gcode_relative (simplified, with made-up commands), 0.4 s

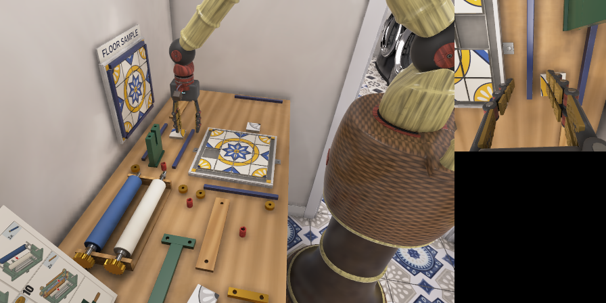R 711 0 62, -1 0 -100, 98 21 -1, 59. Base. Camera 283 793 646, 25 -75 -62, -94 -34 3

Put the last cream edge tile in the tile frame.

G91 G1 X47.2 Y-9.4 Z-17.2 A0.3 B0.2 C0.8 S59.1
